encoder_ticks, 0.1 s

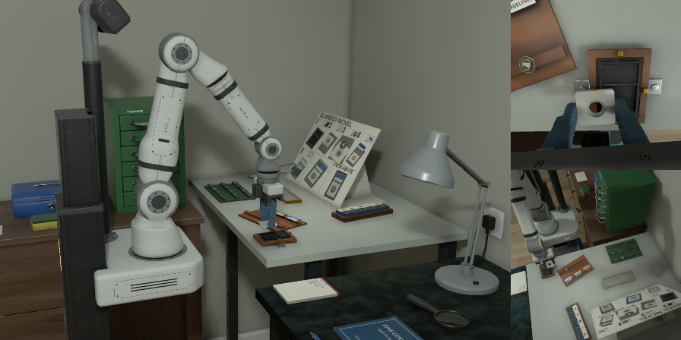R joints 4 5 138 1 37 -8, 387 -22 55, 0 1 -100, 5 -100 -1, 43. Torso joints 406. Base. Camera -278 -1703 681, 34 91 -25, 94 -35 0
2097,2109,3615,2059,2469,1956,43,406,0,0,2048

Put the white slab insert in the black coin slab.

2148,2121,3618,2050,2455,1952,42,406,0,0,2048
